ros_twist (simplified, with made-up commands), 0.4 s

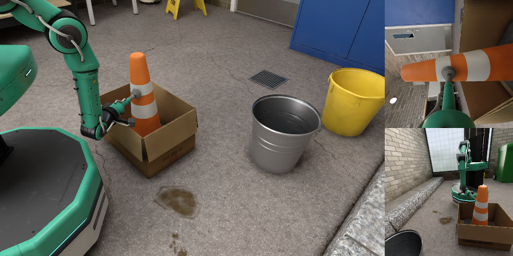R 359 400 319, 34 94 -10, -3 -9 -100, 0. Camera 591 -522 913, 0 77 -64, 100 1 1

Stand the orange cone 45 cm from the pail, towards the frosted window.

twist: {linear: {x: 0.005, y: 0.012, z: 0.002}, angular: {x: 0.00, y: 0.00, z: 0.00}}
gripper: {position: 0.000}
